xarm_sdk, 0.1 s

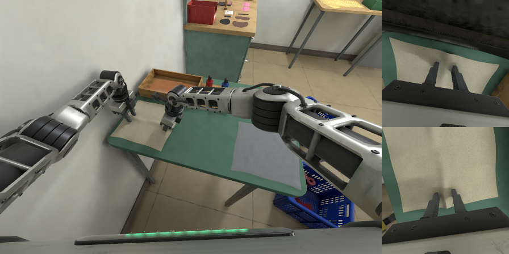R 507 93 16, 11 33 -94, 94 -33 0, 30. L 569 269 13, 0 0 -100, 95 -33 0, 31. Base. Head -2 54. Camera 111 -3 542, 59 -2 -81, -3 -100 0
right.set_servo_cartesian([507.1, 93.2, 15.8, -180.0, -20.2, 70.8])
right.set_gripper_position(235)
left.set_servo_cartesian([569.0, 268.9, 13.2, 179.8, 0.0, 71.0])
left.set_gripper_position(243)
base.move(0.0, 0.0, 0.0)
head.move(-2.0, 54.0)

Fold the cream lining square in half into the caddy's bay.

right.set_servo_cartesian([508.1, 93.2, 11.3, -180.1, -20.1, 70.7])
right.set_gripper_position(231)
left.set_servo_cartesian([569.2, 269.0, 8.1, 179.8, 0.1, 71.0])
left.set_gripper_position(237)
head.move(-2.1, 54.0)
